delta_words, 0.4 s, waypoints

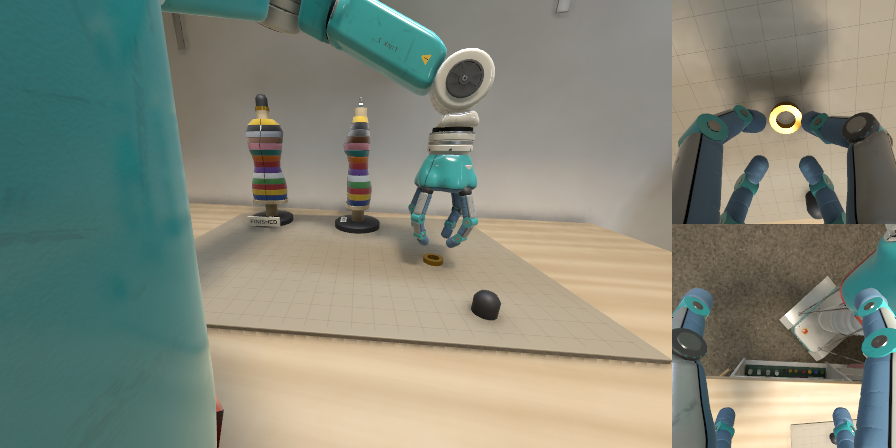R 318 -180 -143, -12 94 -33, -63 19 75, 126, tips 0 -73 123, 72 0 123, 0 72 123, -72 0 123. L 164 132 346, -1 100 -1, 86 1 51, 41, tips 0 27 123, 27 0 123, 0 -27 123, -27 0 123. Base. Head 56 18. Camera 189, 0 31 95, 100 0 0

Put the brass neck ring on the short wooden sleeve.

R right 0r500500500 L right 2 down 38 away 1 tipaway 0 open 1t500500500i500500500m500500500r501500500 B500500500 E499500
